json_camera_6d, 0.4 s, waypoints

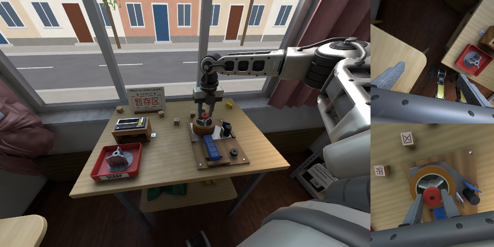R 89 -42 553, 0 76 65, 99 -9 10, 37. L -460 -2 242, 0 77 64, 91 -27 32, 110. Base. Head -25 40. Camera 425, 0 -77 -64
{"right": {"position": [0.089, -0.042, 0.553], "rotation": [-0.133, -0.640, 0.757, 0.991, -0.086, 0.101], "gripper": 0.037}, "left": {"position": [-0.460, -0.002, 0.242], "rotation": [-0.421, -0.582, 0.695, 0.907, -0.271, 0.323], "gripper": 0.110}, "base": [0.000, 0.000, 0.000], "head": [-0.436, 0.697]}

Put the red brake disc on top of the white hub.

{"right": {"position": [0.088, -0.037, 0.556], "rotation": [-0.132, -0.640, 0.757, 0.991, -0.086, 0.101], "gripper": 0.027}, "left": {"position": [-0.460, -0.002, 0.242], "rotation": [-0.421, -0.582, 0.695, 0.907, -0.271, 0.323], "gripper": 0.110}, "base": [0.000, 0.000, 0.000], "head": [-0.435, 0.697]}
